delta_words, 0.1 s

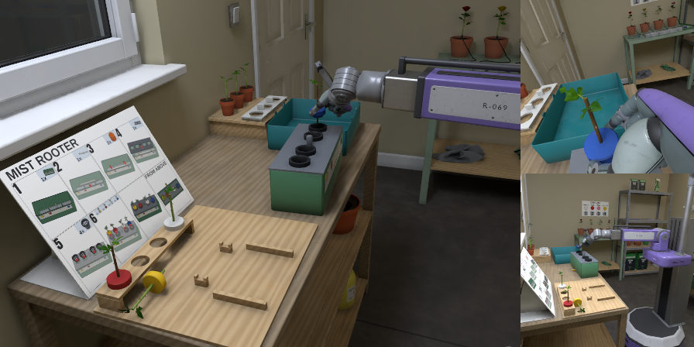R 152 429 1282, -56 67 49, 67 2 74, 20, tips 14 18 122, 15 74 123, 7 32 70, -8 29 64, -17 31 56. Camera 616, -2 44 90, 100 5 0

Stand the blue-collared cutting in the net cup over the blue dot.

R down 9 tipaway 1 close 15t501513497i501488499m500500500r500500499l501500501
